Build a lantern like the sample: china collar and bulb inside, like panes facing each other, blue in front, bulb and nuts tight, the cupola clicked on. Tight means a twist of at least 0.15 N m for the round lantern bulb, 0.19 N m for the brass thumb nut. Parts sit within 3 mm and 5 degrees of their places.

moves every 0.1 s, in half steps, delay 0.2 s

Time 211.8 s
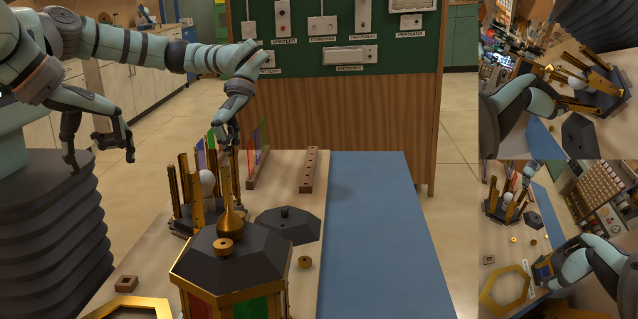C520 R453550394500600500591500542041t513503604i513575605m505537562e372484347 L490580483515598486565500576000t513470604i514453605m505462553e455539561

L498498500
L498500498
L496504501
L496506503
L498506502
L498506502
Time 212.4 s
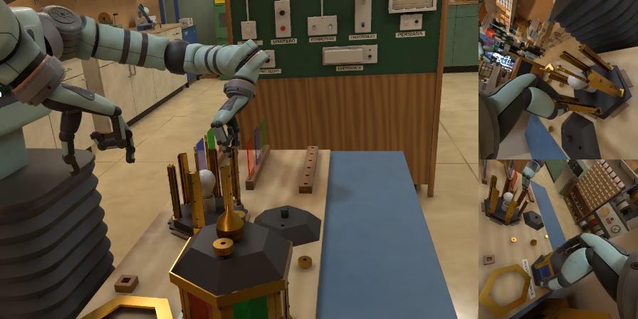C520 R453550394500600500591500542041t513503604i513575605m505537562e372484347 L490581483515598486565500576000t513470604i514453605m505462553e455539561

L497506505t500492497i501509496
L497506507
L497506507
L497506507
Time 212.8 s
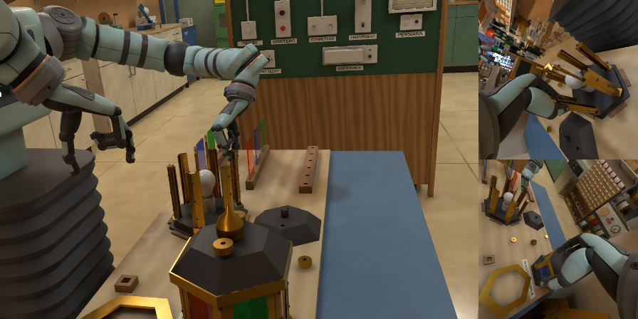C520 R453550394500600500591500542041t513503604i513575605m505537562e372484347 L490583483515598486565501576000t513470604i514454605m505462553e455541561

L497506507
L497504505
hold
L498498500
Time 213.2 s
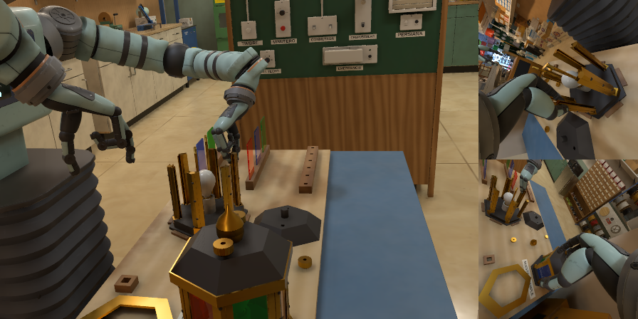C520 R453550394500600500591500542041t513503604i513575605m505537562e372484347 L490585485515598486565500576000t513470604i514454605m505462553e454542562

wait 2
Lt501496499i501504499
Lt500499500i500500501
Lt500501500i500499500
Lt500502500i500499499
Lt500502500i500498499
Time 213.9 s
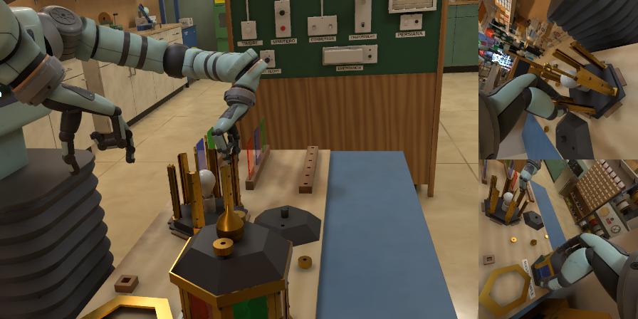C520 R452550394500600500591500542041t513503604i513575605m505537562e372484347 L490586485515598486565500576001t512471604i514453606m505462552e454542562

Lt500503500i499497500
Lt500506500i499493500m500501504
Lt500504500i499493500m500501503
Lm500501506
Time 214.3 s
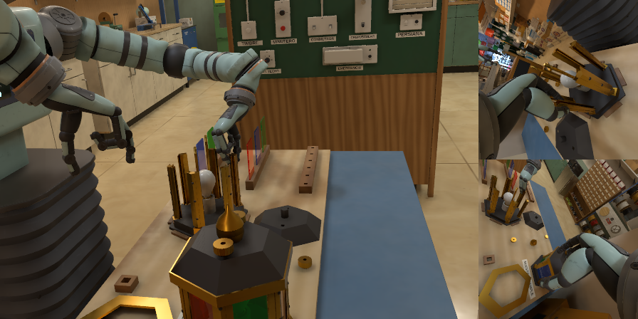C520 R453550394500600500591500542041t513503604i513575605m505537562e372484347 L490586485515598486565500576005t512474604i513450605m505463553e454542562

Lm500500504
L498486500t500501500
L498466500m500500502
L498448502m500500502
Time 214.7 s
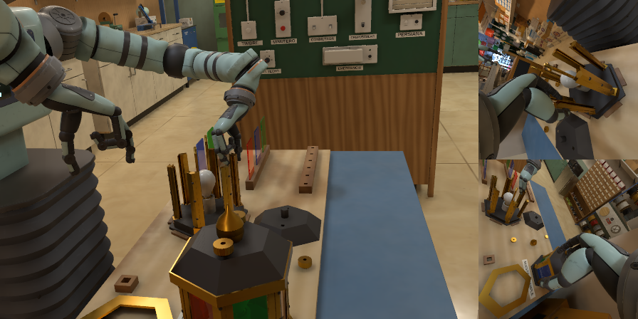C520 R452550394500600500591500542041t513503604i513575605m505537562e372484347 L490585485515598486565500576011t512477604i513444605m505464558e454542562

L498436502m500500502
L498424500502502502500m500500502
L498412500505502505500
L500408500505500507500m500499502
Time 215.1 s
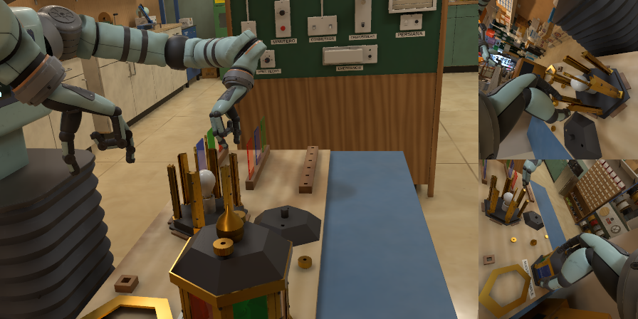C520 R453550394500600500591500542041t513503604i513575605m505537562e372484347 L490574485515598487565500576011t512478604i513444605m505464560e455537563

L500408500506500509500
L498420500507500507500
L498442500505500505500
L498464500503500504500
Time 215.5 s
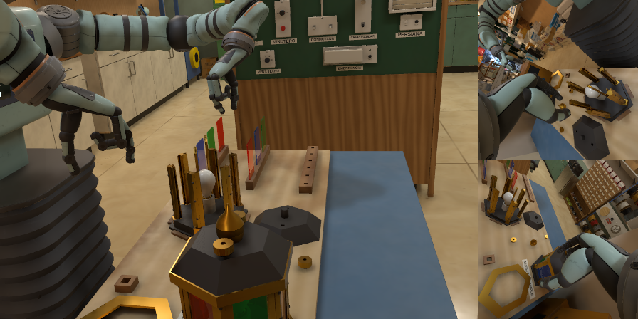C520 R453550394500600500591500542041t513503604i513575605m505537562e372484347 L490554485510599491566500575012t512478604i513444605m505463562e459524561

hold
L498494502
hold
hold
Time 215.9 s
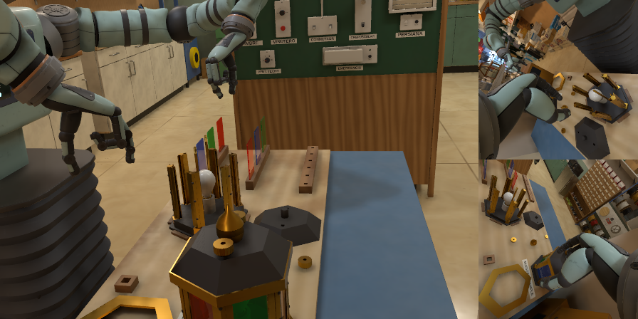C520 R452550394500600500591500542041t513503604i513575605m505537562e372484347 L490548485508599493566500575012t512478604i513444605m505463563e460519559

B496501505
B484503519
B468506537
B457508549
B456508551
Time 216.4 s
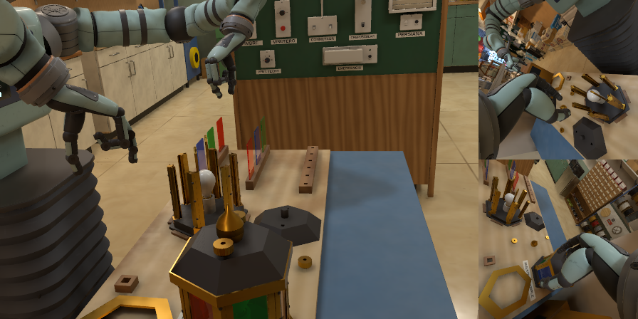C520 R453551396499600500590500544041t513503604i513575605m505537562e372484348 L488549488508600494564500577012t512478604i513444605m505463563e455519563

B462507544
B475505529
hold
hold
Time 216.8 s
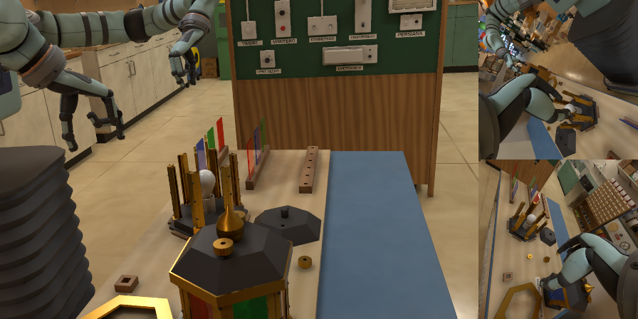C520 R442548418501600500582499557041t513503604i513575605m505537562e373484357 L464547514510599494552500585012t512478604i513444605m505463563e425519582

hold
hold
hold
hold
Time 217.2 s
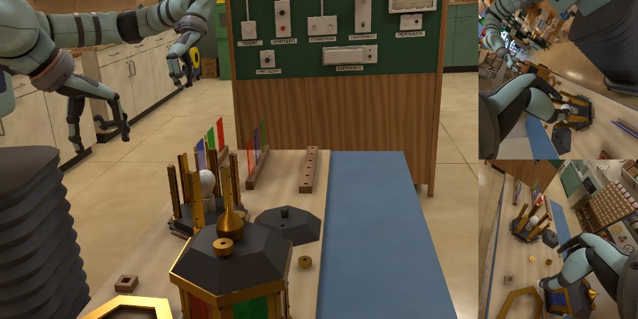C520 R446551419499600500581500558041t513503604i513575605m505537562e374484358 L465549515509600495551500586012t512478604i513444605m505463563e421519583

hold
hold
hold
hold
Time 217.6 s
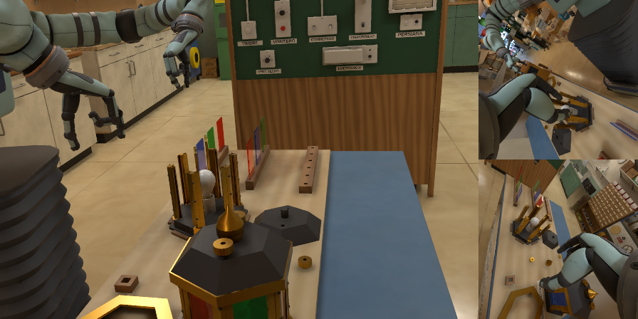C520 R443549420501600500581500558041t513503604i513575605m505537562e373484358 L462548516510599495551500586012t512478604i513444605m505463563e421519584

hold
hold
Re504488508
Re504480512
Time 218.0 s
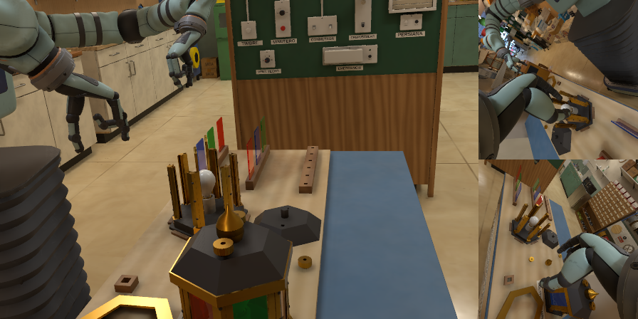C520 R445550419500600500581500558041t513503604i513575605m505537562e374484358 L464549515509599495551500586012t512478604i513444605m505463563e421519583

Re504476516
Re504468520
Re504470520
hold
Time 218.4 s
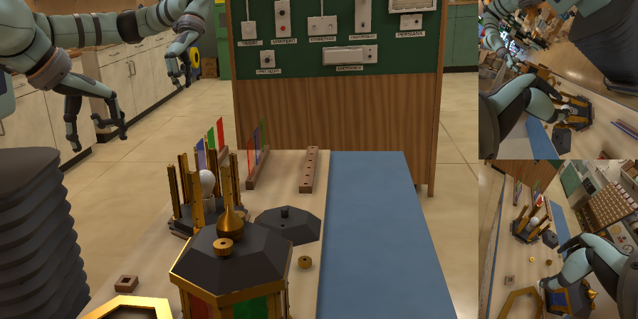C520 R444550419500600500581500558041t513503604i513575605m505537562e374480360 L464548515509599495551500586012t512478604i513444605m505463563e421519584

hold
hold
R496498502
hold
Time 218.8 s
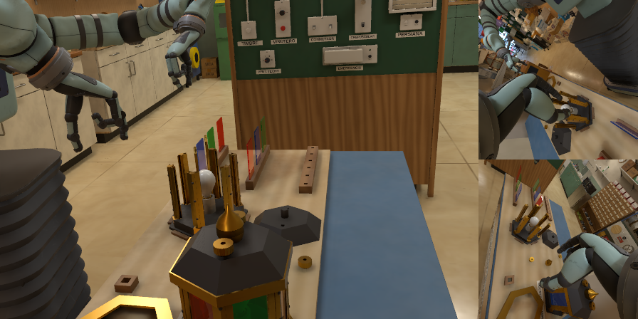C520 R444550419500600500581500558041t513503604i513575605m505537562e373477362 L464548516509599495551500586012t512478604i513444605m505463563e421520584

hold
hold
Lt500503501i500496501m500500502
Lt500511502i500487502m499499513
Lt500522501i501480501m498484532
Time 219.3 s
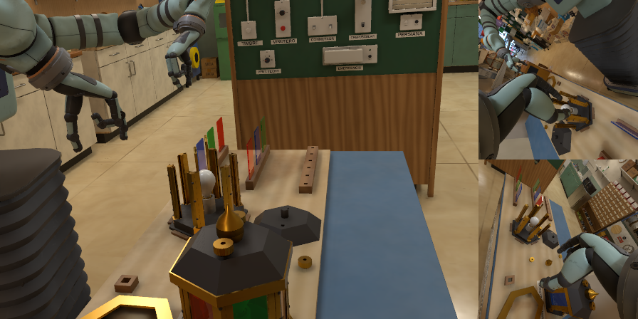C520 R444550420500600500581500558041t513503604i513575605m505537562e374477362 L464548515509599495551500586012t512478604i513444605m505463563e421520584

Lt501527499i504475499m497457539
Lt501522497i502480497m499454527
Li504488497m500464509
Lm501482500
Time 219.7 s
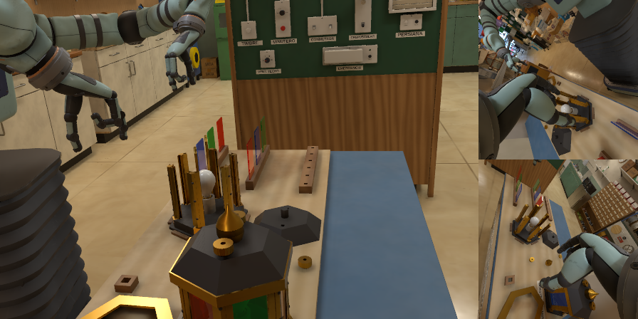C520 R444550420500600500581500558041t513503604i513575605m505537562e374477362 L464548515509599495551500586050t512498606i514423607m503448596e421520584

hold
hold
hold
hold
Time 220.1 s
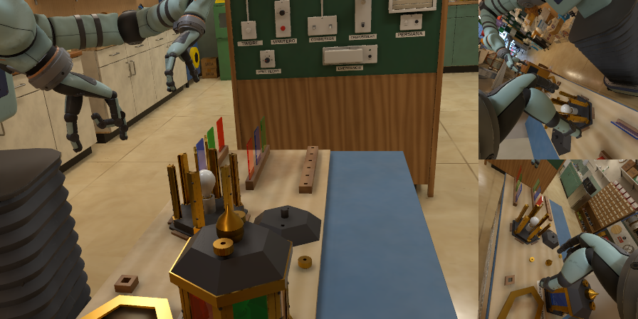C520 R444550420500600500581500558041t513503604i513575605m505537562e374477362 L464548515509599495551500586081t513510603i517414605m504412605e421520584

hold
L504502506500492500500t500492501i500501500m500504500
L510506510500484500500t500487501i500507500m500509500
L516510516500474502500t500484501i500509500m500513500
L520514520500468502500t500486500i500508499m500513500
L522516522500466502500t500487500i500508499m500512500
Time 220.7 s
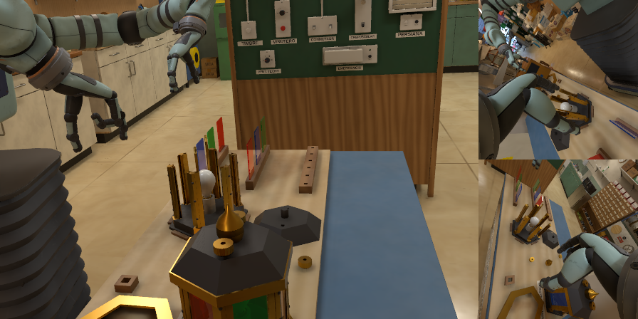C520 R444550420500600500581500558041t513503604i513575605m505537562e374477362 L465549516509599495545500589074t513503604i517417606m504415605e421520585

L524518522500466502500t500487500i500510500m500512500
L524516522498464500500t500487500i500512500m500512500
L524516522498464500500i500512500m500512500
L524518522500464502500t500498500i500511500m500507500
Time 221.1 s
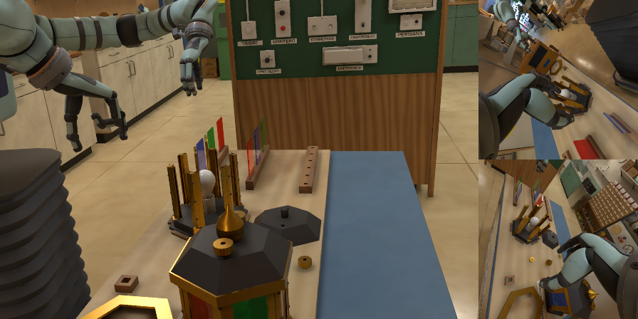C520 R444550420500600500581500558041t513503604i513575605m505537562e374477362 L470553521508600498522501598044t513486604i517430605m504431605e418522588

L524518522500464502500t500498500i500506500m500505500
L522518522498466500500t499500500i500501500m500501500
L522518522498466500500t500494499i500503499m500502500
L524518522498464500500t500501500i500501500m499500500
